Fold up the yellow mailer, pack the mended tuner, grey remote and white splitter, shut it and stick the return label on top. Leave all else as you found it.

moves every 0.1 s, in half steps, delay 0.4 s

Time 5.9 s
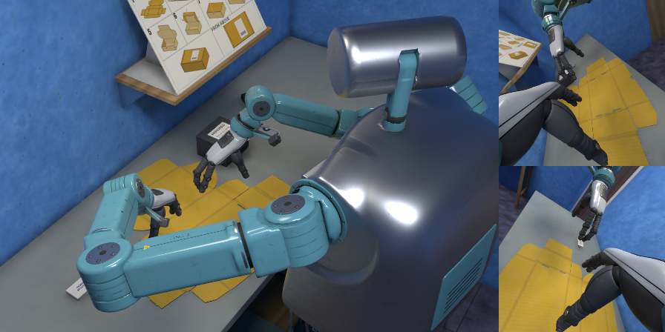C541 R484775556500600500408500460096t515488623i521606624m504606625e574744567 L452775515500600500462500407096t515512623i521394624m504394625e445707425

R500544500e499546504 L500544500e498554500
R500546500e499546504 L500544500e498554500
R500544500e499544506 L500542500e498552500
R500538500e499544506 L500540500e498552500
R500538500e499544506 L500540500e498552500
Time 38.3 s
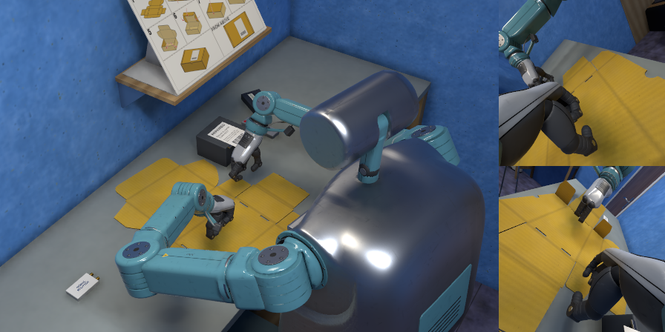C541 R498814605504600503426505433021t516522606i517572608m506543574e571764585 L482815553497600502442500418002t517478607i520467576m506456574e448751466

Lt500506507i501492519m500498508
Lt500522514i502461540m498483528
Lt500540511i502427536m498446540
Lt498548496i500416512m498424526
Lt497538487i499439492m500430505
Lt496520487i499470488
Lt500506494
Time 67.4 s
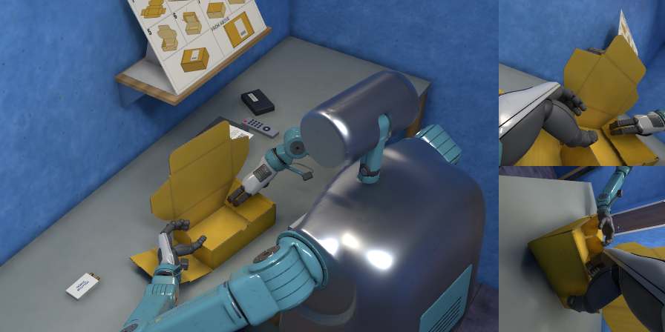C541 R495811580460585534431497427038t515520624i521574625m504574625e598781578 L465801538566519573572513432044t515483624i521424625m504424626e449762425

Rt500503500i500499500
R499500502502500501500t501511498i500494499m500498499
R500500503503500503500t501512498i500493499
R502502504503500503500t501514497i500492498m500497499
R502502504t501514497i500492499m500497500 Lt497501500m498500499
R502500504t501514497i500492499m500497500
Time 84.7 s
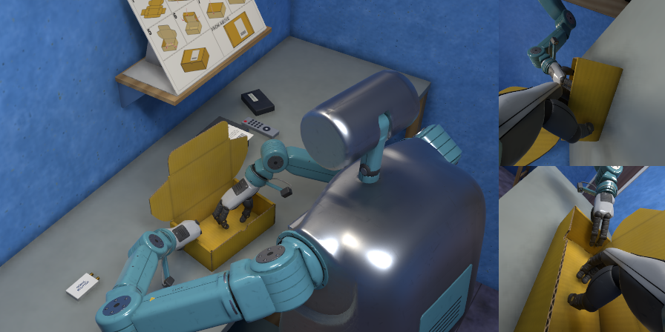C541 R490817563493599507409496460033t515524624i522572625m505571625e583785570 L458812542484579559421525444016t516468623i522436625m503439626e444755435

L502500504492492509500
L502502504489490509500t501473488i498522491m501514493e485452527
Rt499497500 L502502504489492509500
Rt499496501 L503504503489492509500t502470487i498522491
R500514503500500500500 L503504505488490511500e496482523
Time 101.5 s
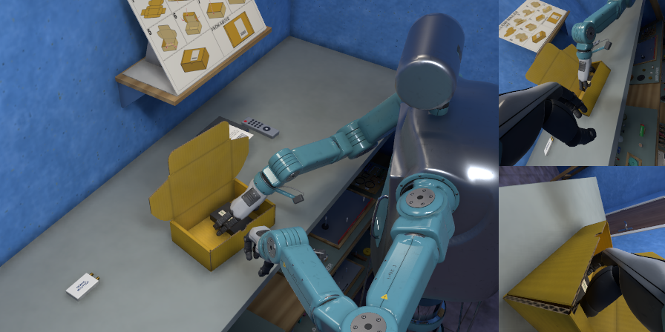C541 R490817564465587535430500429088t515498624i521605624m504596626e574787613 L505786499483598505534510407034t515478624i521428626m504429625e550731409

R506410506i500496500
R513406519i500496500
R537432551499498496500i500497500
R560466583496496495500
R573486600495496493500
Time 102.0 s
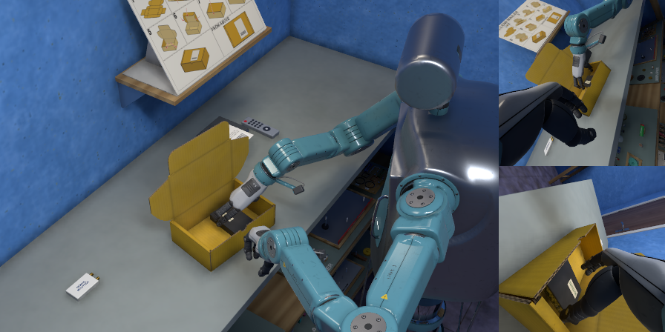C541 R489806564465587534430500429085t515498624i521600626m504596626e571784613 L505786499483598505534511407034t515478624i521428626m504429625e550731409

R573492602495496493500
R573492602495498493500
R573492602495498493500
R573492602495496493500
R573492602495496493500
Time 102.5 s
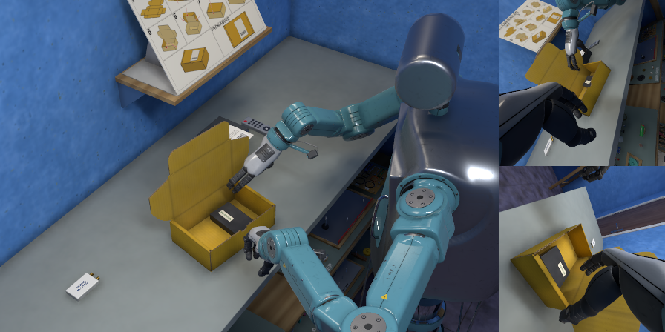C541 R501791579466589532431500427083t515498624i521595626m504596626e576781627 L505786499483598505534511407034t515478624i521428626m504429625e550731409

R573494602495496493500
R569496603495496493500
R546502609493496492500
R518512614493496492500e565436530
R484526613495496493500e518476511
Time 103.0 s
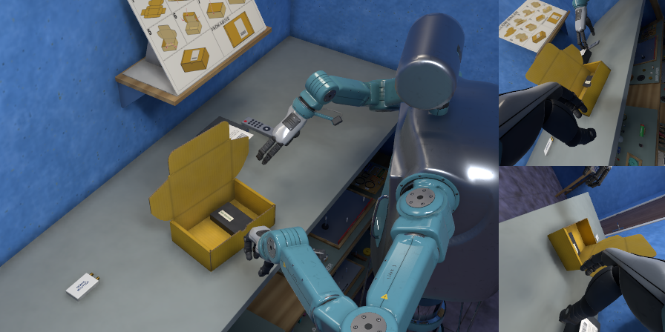C541 R520789605470592527434500425083t515498624i521595626m504596626e601774650 L505786499483598505534511407034t515478624i521428626m504429625e550731409

R457538608495496493500
R442542602495498493500
R439542599496498495500
R440540597496496495500
R443540592498496494500
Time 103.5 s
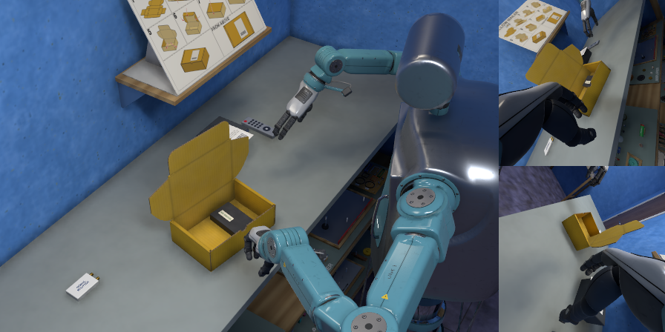C541 R528791634474594521437500422083t515498624i521595626m504596626e621757662 L505786499483598505534511407034t515478624i521428626m504429625e550731409

R452534576498496494500
R466524554
R483512529
hold
R498502501
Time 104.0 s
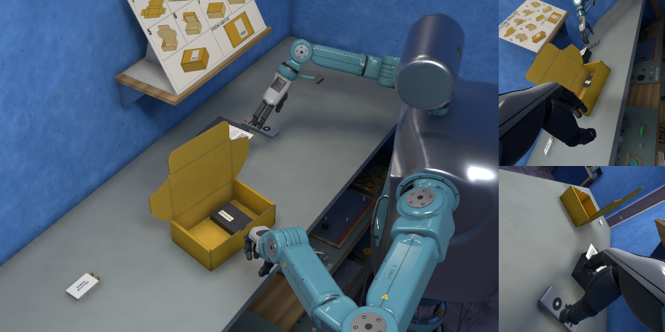C541 R513802660479597515440499420083t515498624i521595626m504596626e603763658 L505786499483598505534510407034t515478624i521428626m504429625e550731409

hold
hold
R503518501500502500500t500503500i500498500m500498500
R504536505500504500500t500505500i500496500m500496500
R504544505t500505500i500496500
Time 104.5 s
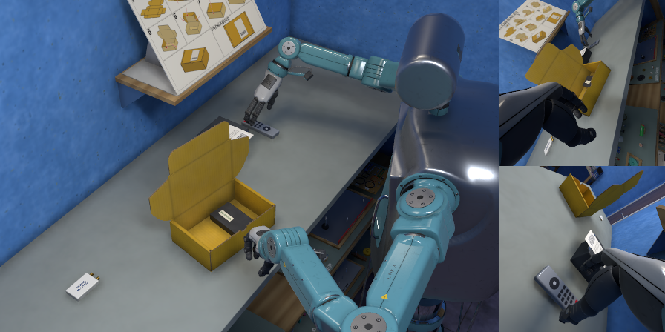C541 R508805667480597514441500420083t515498624i521595626m504596626e594762656 L505786499483598505534511407034t515478624i521428626m504429625e550731409

R501544504500502500500t500505500i500496500m500496500
R501540502t500505500i500496500m500495500
R500532500t500505500i500496500
Rt500505500i500496500m500495500
R500506500t500504500i500496500m500495500
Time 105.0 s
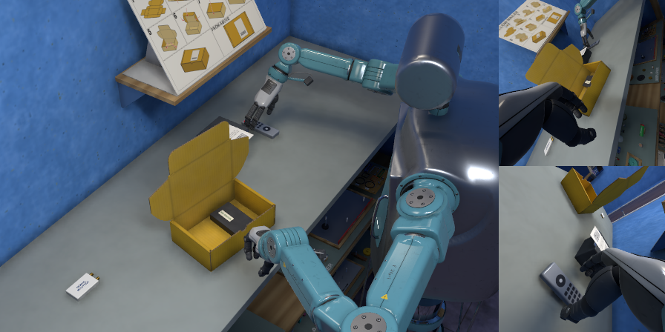C541 R508811668481597515439500421075t516502624i521592626m504593626e595764655 L505786499483598505534510407034t515478624i521428626m504429625e550731409

Rt500504500i500496500m500495500
Rt500504500i500496500m500495500
Rt500504500i500495500m500495500
Rt500504500m500495500
Rt500504500i500495500m500494500
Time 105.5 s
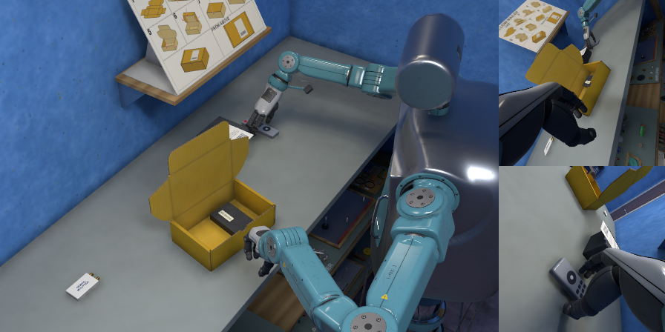C541 R508818668480597515439500421063t516509624i521587625m504586626e594767653 L505786499483598505534510407034t515478624i521428626m504429625e550731409

Rt500504500i501495500m500494500
Rt500504500m500494500
Rt500504500i500495500m500494500
Rt500504500i500495500m500494500
Rt500504500i500495500m500494500
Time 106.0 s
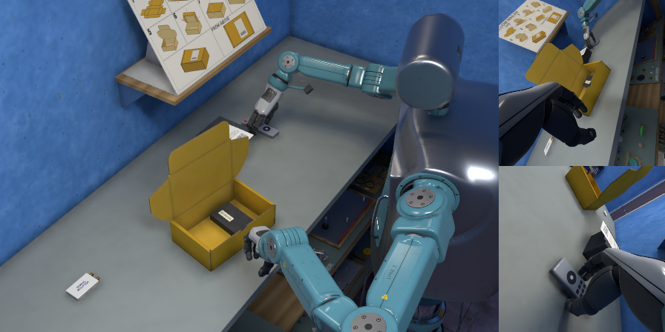C541 R508818668480597515439500421051t516514624i521582625m504578626e594767653 L505786499483598505534511407034t515478624i521428626m504429625e550731409

Rt500504500i500495500m500494500
Rt499499500i500495500m500499499
R500496500i500494500 L494502502500498500500t500503500i500497500m500497500
R502470499i500494500 L470510506501486497500t500509500i500492500m500491500
R504440494i500494500 L440520510501474496500t500514501i500487500m500486500
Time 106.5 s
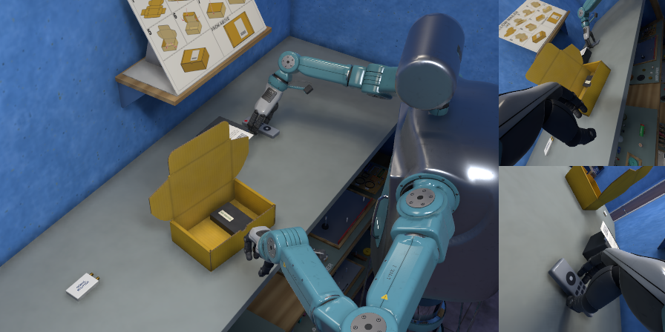C541 R508817668480597515439500421039t516519624i521577626m504570626e594767653 L505786499483598505534511407034t515478624i521428626m504429625e550731409

R521426476i500494500 L412528516501462491500t500517501i500484500m500483500
R540428450500498500500i500494500 L396532519501454491500t500514500i500486500m500486500
R558440429i500494500 L390534519501450491500
R571450416498496501500i500494500 L388536520502450493500
R577456410i500494500 L386536520502450493500e439528570
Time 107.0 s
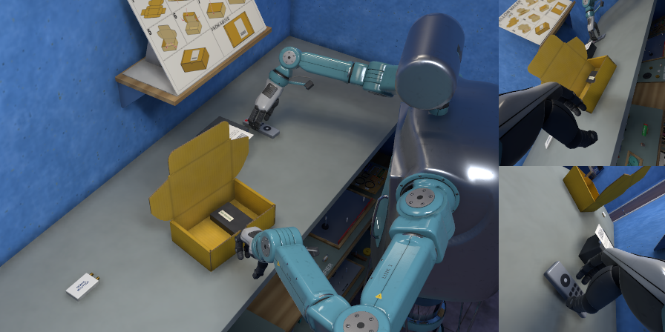C541 R509811668480597515439500421036t515518625i521569626m504569625e596765655 L499788500484599504543510410049t515485624i521421626m504421626e546733412

R577456410497496499500i500494500 L388536520501450491500
R573458411497496499500i500494500 L390534517501450491500
R570460414498494501500i500493500 L398532516502454493500
R558466429t500504500i500497499 L416528514501462496500
R544474449t501511498i500495497m500497499 L438520511501472497500
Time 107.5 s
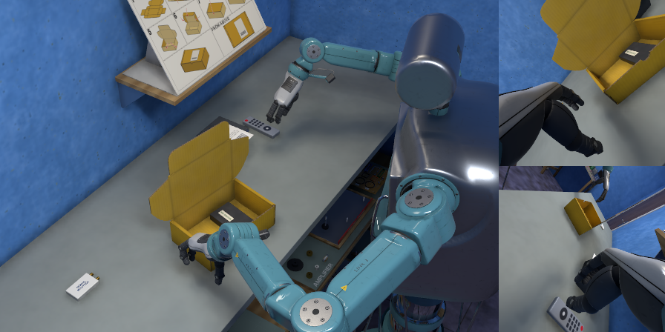C541 R524796650480597515440500420031t515518625i521560626m504569625e616759661 L471797505493600500578506437076t515499624i521407626m504407626e530742427

R524486473t500504500i500497499m500498500 L464510506500484500500
Rt500506500m500496500
Rt500503501i500500501m500496501
Rt500505500m500496500
Rt500506500m500495500
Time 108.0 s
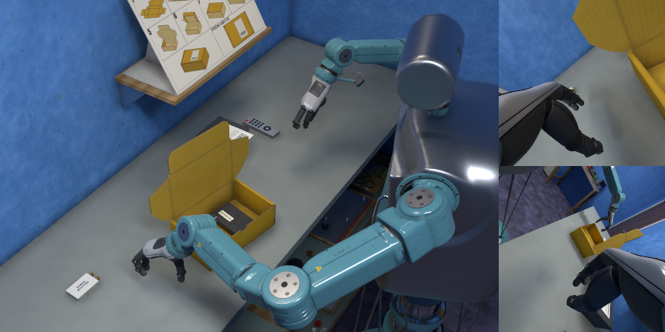C541 R541786631479597515443500418023t515522624i521551625m504568625e630749663 L448805508500600500595500469077t515499624i521407626m504407626e519748446

Rt500506500m500495500
Rt500505500m500495500
Rt500505500m500495500
Rt500505500m500495500
Rt500503500i500501500m500498500
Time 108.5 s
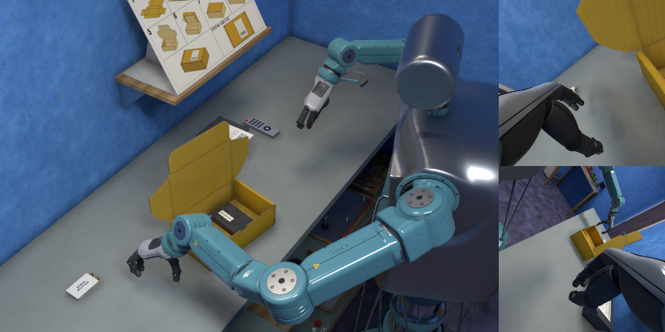C541 R542786629479597514443500418012t515529624i521550625m504563625e631749663 L446805508500600500596500472077t515499624i521407626m504407626e518748448

R486510515497500499500t500495500i500514501m500507500
R466522541497500497500t500488500i500517500m500514500
R445536568496502495500t500483500i500522500m500516500e451512504
R432544585495504493500t500482500i500520500m500517500e432546494
R425550589495504491500t500481500i500519500m500518500
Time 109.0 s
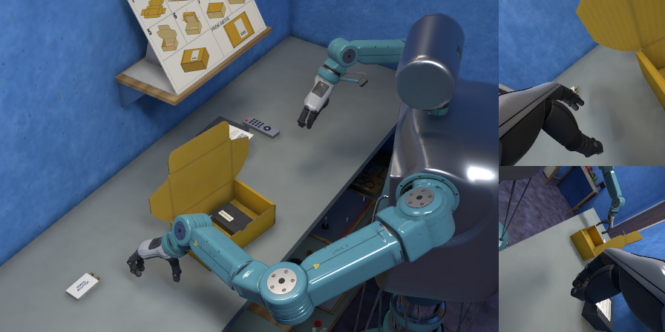C541 R542786629479597514443500418001t516537624i521550625m504555625e631749663 L446805508500600500596500472077t515499624i521407626m504407626e518748448

R423550590495504493500t500485500i500514500m500515500
R424548587495504493500
R426548587497504492500
R436542577498502494500
R449534560498502494500
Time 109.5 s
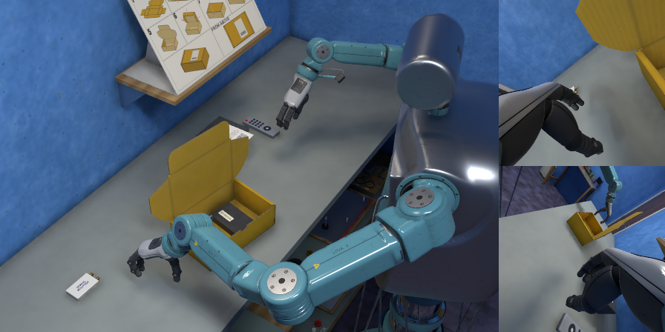C541 R528795647485598510441499419048t515516625i521579626m504578625e617756662 L446805508500600500596500472077t515499624i521407626m504407626e518748448

R469522538
hold
hold
hold
R500504500m500499500
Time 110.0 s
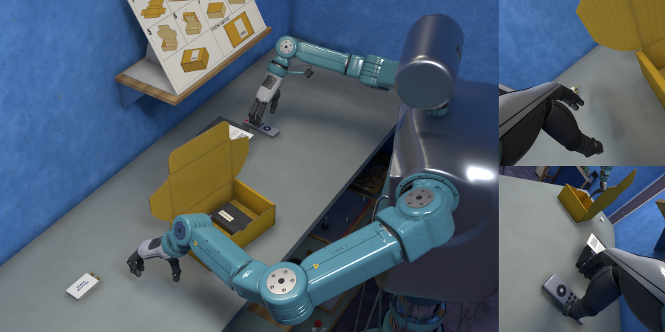C541 R510807667491599506440499420066t515506625i521587626m504587625e590761656 L446805508500600500596500472077t515499624i521407626m504407626e518748448

R501514502500504500500t500505500i500496500m500495500
R501526502500506500500
R501534502500506500500i500496500m500495500
R501534502500504500500t500504500i500496500m500495500
R503530501t500504500i500495500m500495500
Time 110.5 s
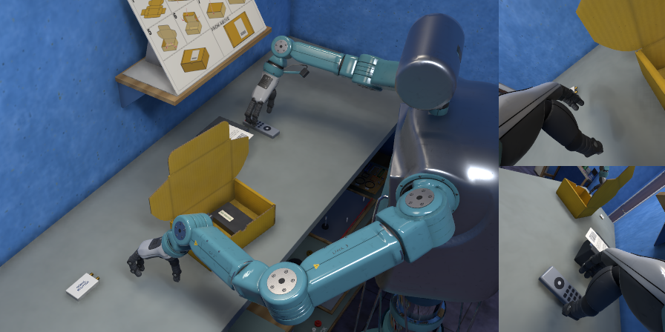C541 R509808669492599506439500421066t515506625i521587626m504587625e587760655 L446805508500600500596500472077t515499624i521407626m504407626e518748448

R500524500500502500500i500495500m500495500
Rt500504500i500495500m500495500
R500504500t499504500i500495500m500495500
Rt499504500i500495500m500495500
Rt500504500i500494500m500495500
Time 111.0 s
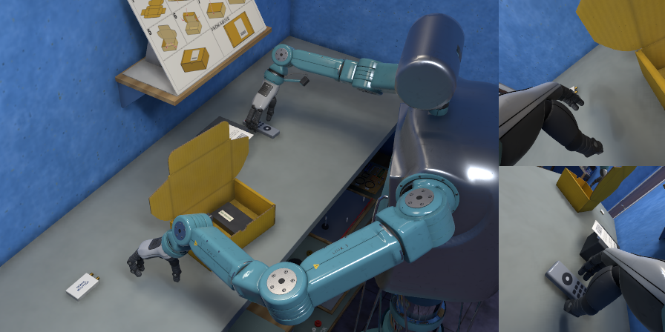C541 R509816669492599506436500423052t516512625i521581626m504579625e587763653 L446805508500600500596500472077t515499624i521407626m504407626e518748448

Rt500505500i500494500m500495500
Rt500505500i500494500m500495500
Rt500500499i500494500m500499500
Rt500504499i500497499m500499499
R500494500t501512498i500494498m500497499
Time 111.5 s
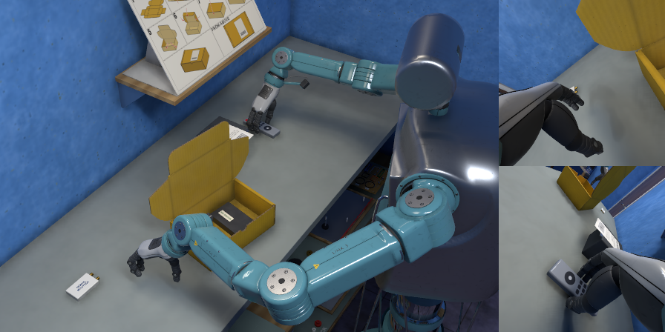C541 R509818669492599507436500423039t515518625i521573626m504572625e587763653 L446805508500600500596500472077t515499624i521407626m504407626e518748448

R501468497t501520496i500491497m500494498
R504440494t502520496i500489497
R521426474500498500500i500488497m500493498
R540428450500496500500
R560440428500494500500t501519496i499488497
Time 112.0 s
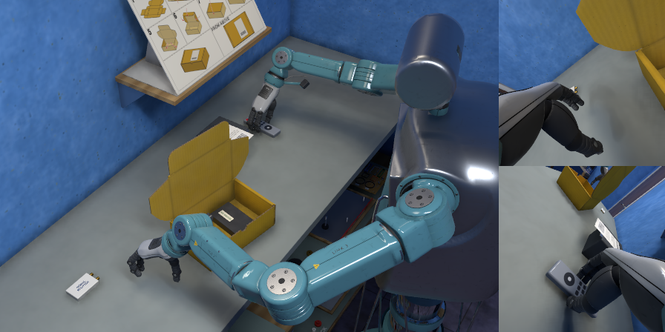C541 R509817669492599507436500423034t515519624i521568625m504569625e587763653 L446805508500600500596500472077t515499624i521407626m504407626e518748448

R572450414498494501500
R575456406497494499500e591472524
R574456407497494499500
R572458409498494501500
R570460414498494501500
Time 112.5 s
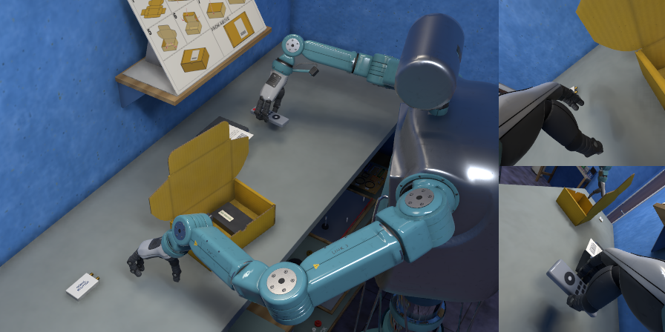C541 R517800660492599507437500422033t515521624i521568625m504569625e600761659 L446805508500600500596500472077t515499624i521407626m504407626e518748448

R558468429497494499500
R543476447
R522486471497498499500
R507494489
hold
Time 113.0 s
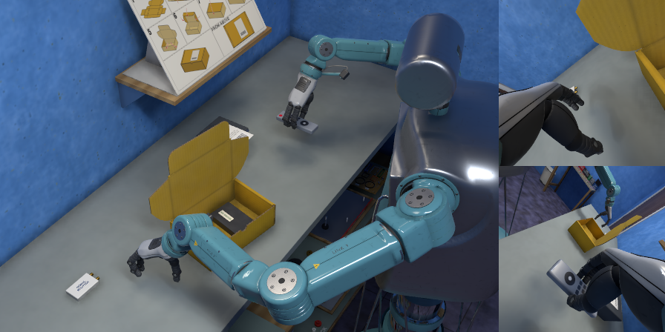C541 R536789637491599507442500419033t515521624i521568625m504569625e622750664 L446805508500600500596500472077t515499624i521407626m504407626e518748448

hold
B500501499
B502506496
R500500500 B505516490
B508527482
B512537475
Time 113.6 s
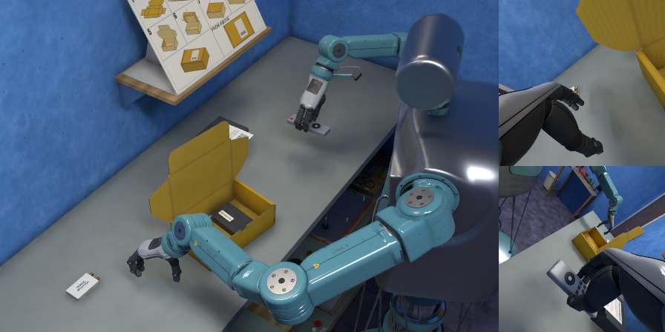C541 R542786629492599506443500418033t515521624i521568625m504569625e626745665 L446805508500600500596500472077t515499624i521407626m504407626e518748448

B515546469
B518553464
B519558461
B520561459
R500500500 B521561458
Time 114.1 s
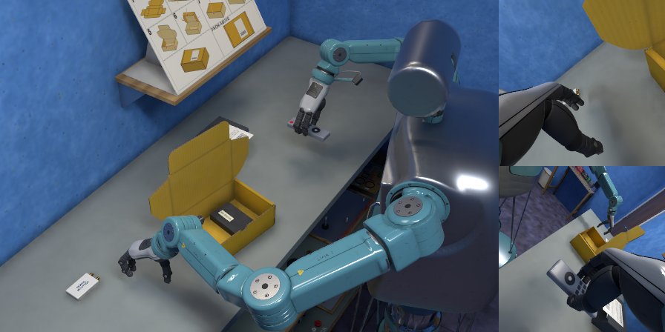C541 R541786623492599506439500421033t515521624i521568625m504569625e626745655 L439805508500600500594500467077t515499624i521407626m504407626e508748443

B521560458
B520557460
B518553464
B515546469
B512537475
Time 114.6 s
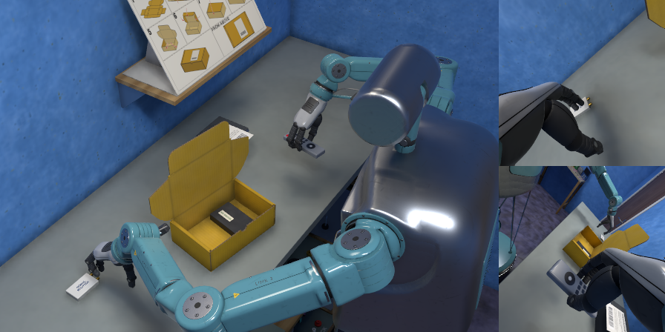C541 R537786606493599507428500431033t515521624i521568625m504569625e626745625 L418805506500600500588500453077t515499624i521407626m504407626e477748433

B509527481
B505516488
hold
hold
hold
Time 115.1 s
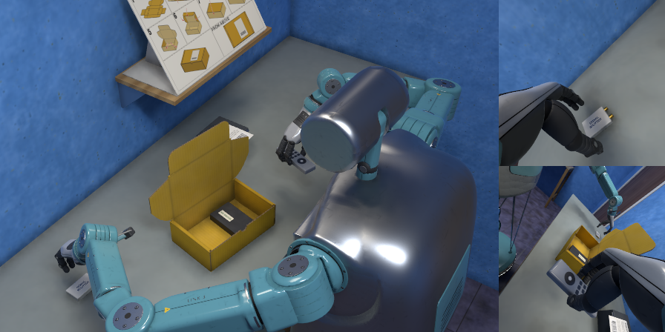C541 R530786592494599508420500441033t515521624i521568625m504569625e621745599 L400806508500600500582500442077t515499624i521407626m504407626e449748428

hold
hold
hold
hold
L500518500500498500500t500497500i500502500m501503500
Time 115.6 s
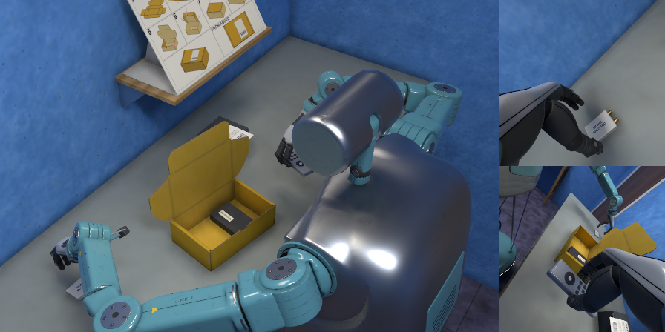C541 R530786590494599508418500442033t515521624i521568625m504569625e621745595 L398805510499600500580500441077t515499624i521407626m504407626e445748427

L500536500500496500500t500495500i500503500m501505500
L500544500t500495500i500503500m500505500
L498542501500498500500t500495500i500503500m500505500
L501538502t500495500i500503500m500505500
L501532502i500503500m500505500
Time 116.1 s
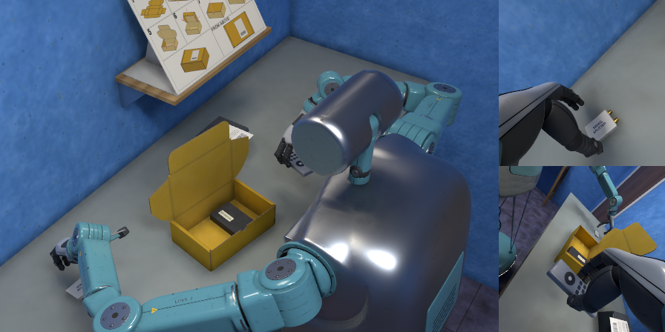C541 R530786590494600508418500442033t515521624i521568625m504569625e621745595 L398806509500600500581500441076t515498624i521407626m504408626e445748428

L500518500t500496500i500503500m500505500
Lt500496500i500503500m500505500
L500500500t500496500i500503500m500505500
Lt500496500i500504500m500505500
Lt500496500i500504500m500506500
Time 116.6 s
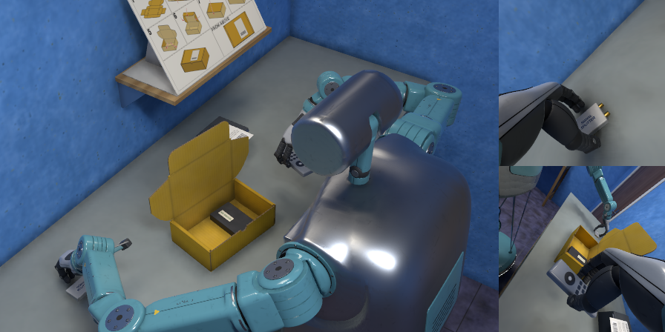C541 R530786590494600508418500442033t515521624i521568625m504569625e621745595 L398817510500600500582500442062t515491624i521412626m504416626e447753430

Lt500496500i500504500m500506500
Lt500496500i500504500m500506500
Lt500496500i500505500m500506500
Lt500501500i500505500m500501500
Li500506500m500500499
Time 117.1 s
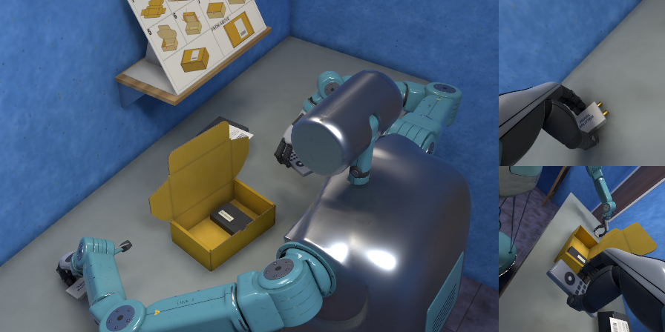C541 R530786590494600508418500442033t515521624i521568625m504569625e621745595 L398818510500600500582500442050t515486624i521418626m504424626e447754430

Li500506500
Li500506500
Li500506500
Lt500496500i500503499m500501500
Lt501488498i500506498m500503499
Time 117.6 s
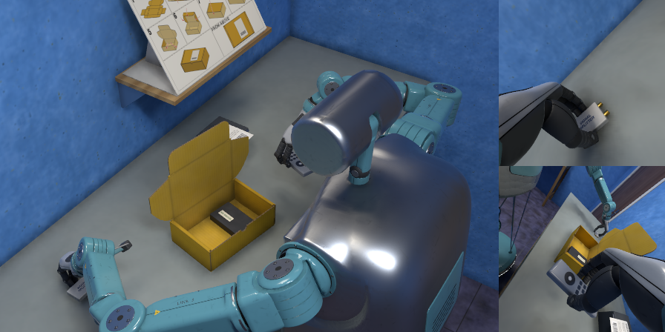C541 R530786590494600508418500442033t515521624i521568625m504569625e621745595 L398818509500600500582500442044t515485625i521425626m504427626e447754430

Lt501481497i500509497m500505499
Lt501480496i500512497m500505498
Li499513497m500506498
Lt502481497
hold
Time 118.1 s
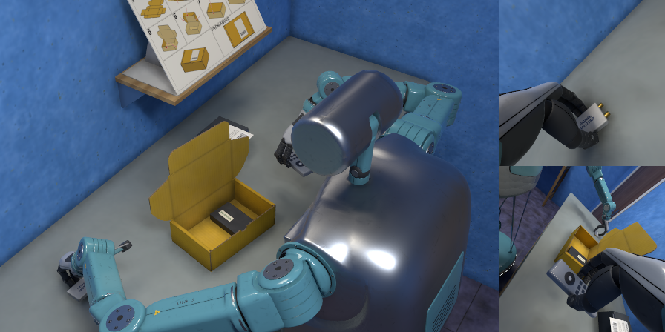C541 R530786590494600508418500442033t515521624i521568625m504569625e621745595 L398818509500600500582500442041t515485624i521429625m504428625e447754430

L501498502m500506499
hold
hold
hold
R475504485500498500500 L502470499
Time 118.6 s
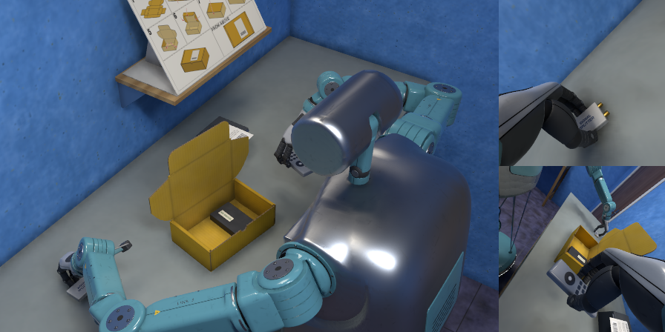C541 R530786590494600508418500442033t515521624i521568625m504569625e621745595 L398818509500600500582500442039t515483624i521429625m504429625e447754430

R447508466500494500500 L505442496500504500500
R421510451500490500500 L523428484500516500500
R409512442500488500500 L549434471499532498500e494462435
R403510437501488502500 L571444458500548500500e500460418
R404510439501488502500 L589456448500560500500
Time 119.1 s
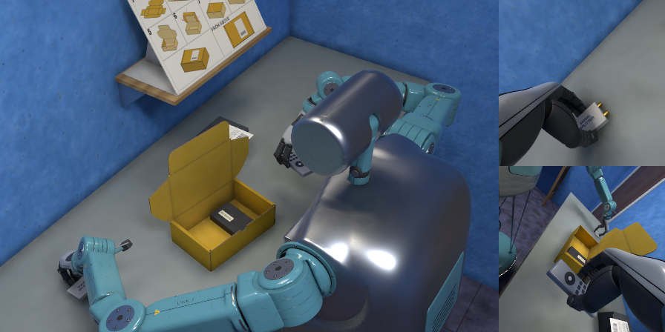C541 R528786589494600508419500442033t515521624i521568625m504569625e619747596 L398816510500600500582500442039t515483624i521429625m504429625e447753430

R406510442500488500500 L598462443499566498500
R412510445500490500500 L600464445499568498500
R429508454501492502500 L600464445499568498500
R449508466501494502500 L598464443500566497500
R472504481 L597464445500564497500
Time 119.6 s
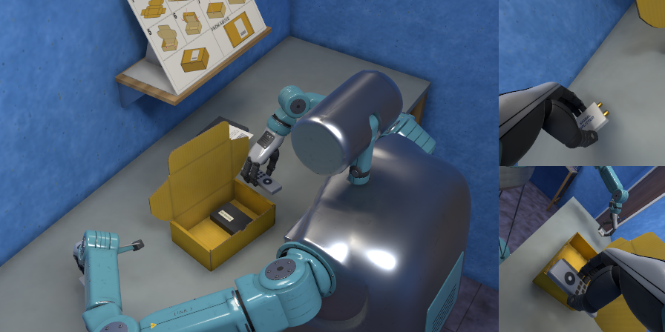C541 R505789574493600507425500434033t515521624i521568625m504569625e591765596 L412800502499600500559501419039t515483624i521429625m504429625e447744412

L591468450499562498500
Rt500519496m501493498 L575474459499552498500
L556482470499538498500t500481496
L530490483500520497500
L509496492500508497500
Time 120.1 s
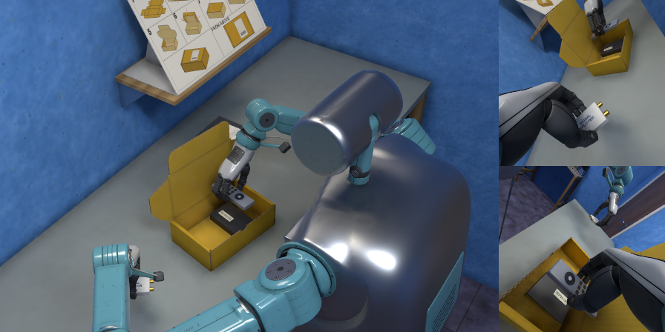C541 R488792563493599508430501429033t515521624i521568625m504569625e571769591 L438790487499600500504500400039t516483624i521429625m504429625e453737393

L502500499
hold
hold
hold
hold
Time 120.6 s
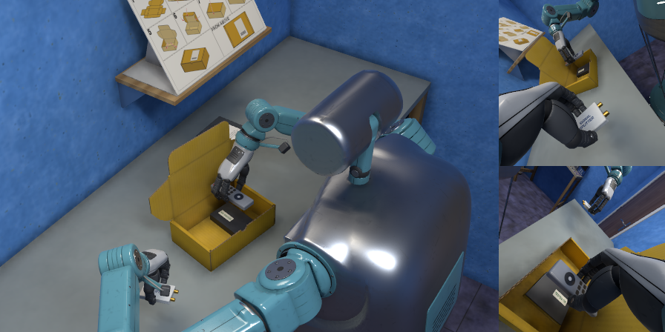C541 R488792563493599508430500429033t514521624i521568625m505569625e571769591 L450786481499600501475500403039t515483624i521429625m504429625e456735388

R501500502
hold
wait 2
R502532499
R500566500
R501582502t502519496m500492497
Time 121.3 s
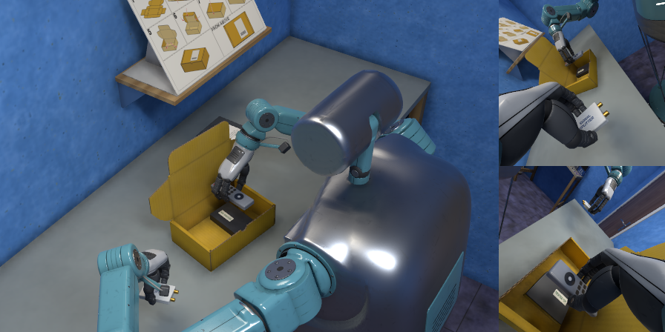C541 R489792564493599508430500429033t514521624i521568625m505569625e572769591 L450786481500600500475500403039t515483624i521429625m504429625e456735388

R500574500
R500556500
R500536500
R500518500
hold
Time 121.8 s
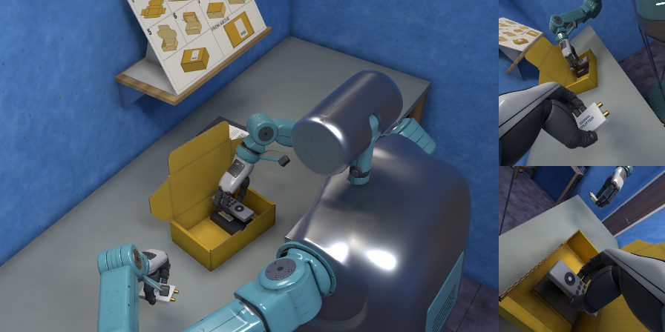C541 R489805564493599507430500429033t514521624i521568625m504569625e575773589 L450786481500600500475500403039t515483624i521429625m504429625e456735388

hold
hold
Rt501510499i500494499m500496499 Lt502481496m500507497
Rt499500500i500499500m500499500
Rt500499500i500501500m500501500
Rt500499500i500502500m500502500
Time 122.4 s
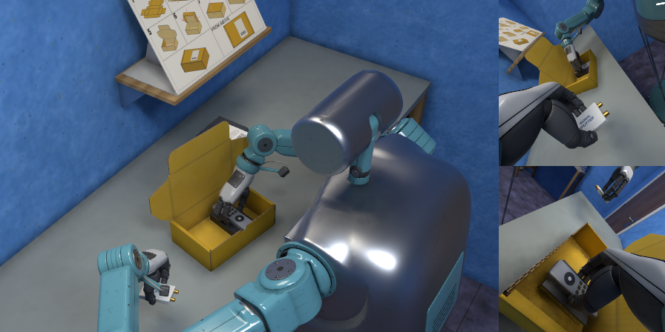C541 R489811564493599507430500429032t515521624i521568625m504569625e576776587 L450786481500600500475500403039t515483624i521429625m504429625e456735388

Rt500499500i500503500m500503500
Rt500498500i500503500m500503500
Rt500493500i500509500m500509500
Rt500495500
Rt501497500
Rt501500500
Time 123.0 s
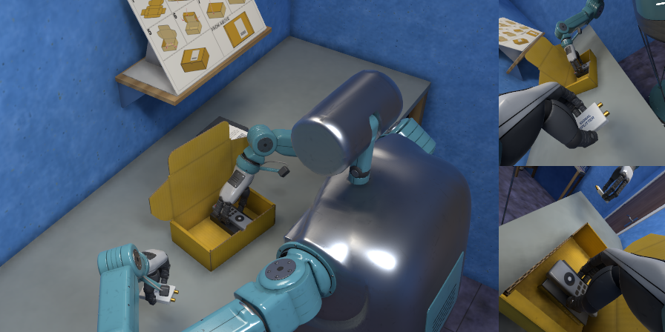C541 R489811564493599507430500429038t515518625i521571626m504571625e576776587 L450786481500600500475500403039t515483624i521429625m504429624e456735388

hold
hold
R500494500 L508502519500504500500
R500482500 L520504553500512500500e471512550
R500462500 L529506587498520501500e456520585
R500440503 L537508609498524501500e453524613
